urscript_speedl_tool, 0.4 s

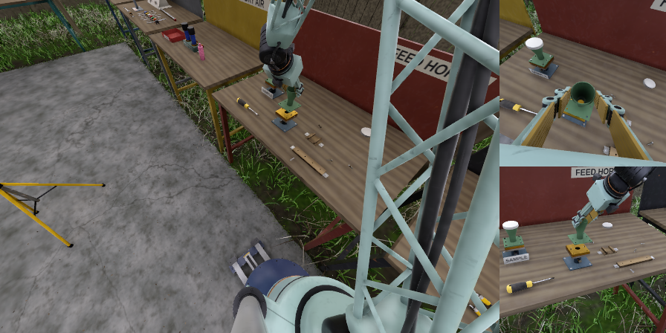R 206 475 761, 40 76 52, 79 0 -61, 63. Camera 710, 0 84 55, 100 0 0

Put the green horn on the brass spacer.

speedl(in_tool([-0.041, -0.016, 0.058, 0.00, 0.00, 0.00]), a=5)
rq_move(183)
